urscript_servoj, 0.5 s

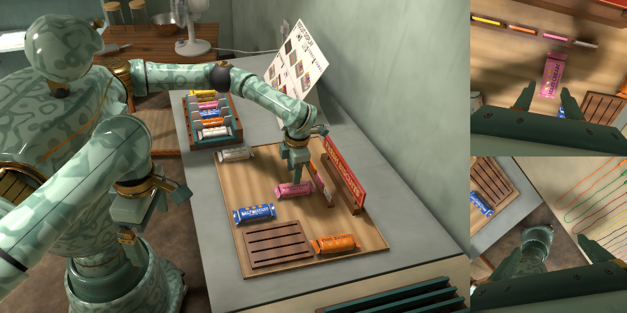R joints 141 57 -98 122 -102 125 -158, 371 -244 314, 0 0 -100, 0 -100 0, 110. L joints 94 25 -85 66 119 -108 96, 615 181 85, 0 -1 -100, 35 -94 1, 49. Torso joints 274. Base. Camera 611 -602 838, -16 73 -66, 98 18 -3
servoj([2.4576, 1.0017, -1.7167, 2.1243, -1.7772, 2.1895, -2.7645]) # right
rq_move(0) # right
servoj([1.6339, 0.4373, -1.4890, 1.1435, 2.0750, -1.8855, 1.6673]) # left
rq_move(141) # left
set_torso([0.274])
set_base([0.000, 0.000, 0.0000])

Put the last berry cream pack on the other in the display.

servoj([2.4570, 1.0025, -1.7165, 2.1239, -1.7765, 2.1891, -2.7649]) # right
servoj([1.6176, 0.4101, -1.4854, 1.1041, 2.0417, -1.8569, 1.6402]) # left
set_base([0.000, 0.000, 0.0004])
